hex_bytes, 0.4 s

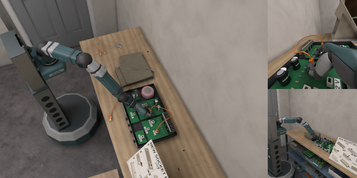R 125 1376 715, 77 60 20, 33 -11 -94, 5, tips 18 31 108, 19 58 107, 6 45 63. Base. Camera 1410, 0 83 55, 100 0 0

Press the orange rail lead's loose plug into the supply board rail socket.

83E80F7597F37FD80AFFF7FF82E7E58037EC7ED8008007F4800800800
